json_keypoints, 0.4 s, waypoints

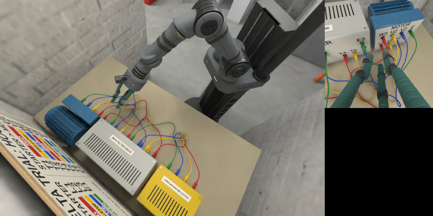R 702 124 177, 66 17 -73, 70 -48 52, 30. Base. Camera 586 518 831, -13 -43 -90, -97 25 3
{"arm": {"points": [622.2, 103.5, 265.0, 684.0, 135.9, 164.3, 719.1, 111.7, 190.4]}, "base": [0.0, 0.0, 0.000]}

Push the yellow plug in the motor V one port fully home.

{"arm": {"points": [671.8, 43.2, 262.5, 739.4, 73.3, 164.8, 772.1, 47.0, 192.1]}}
